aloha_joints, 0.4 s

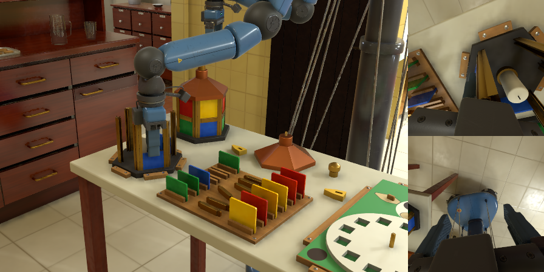R joints -17 7 107 0 -114 17, 449 -105 205, 0 0 -100, 0 -100 0, 94. L joints 45 20 63 0 -83 -9, 408 549 56, 0 0 -100, 60 -80 0, 3. Torso joints 830. Base. Camera -34 1514 526, 28 -88 -38, -95 -31 1
[0.793, 0.346, 1.092, -0.003, -1.440, -0.154, 0.03, -0.292, 0.121, 1.876, 0.000, -1.997, 0.292, 1.00, 0.830, 0.000, 0.000, 0.000]

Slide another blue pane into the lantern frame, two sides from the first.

[0.792, 0.344, 1.093, -0.003, -1.436, -0.153, 0.21, -0.292, 0.121, 1.875, 0.000, -1.997, 0.292, 1.00, 0.830, 0.000, 0.000, 0.000]
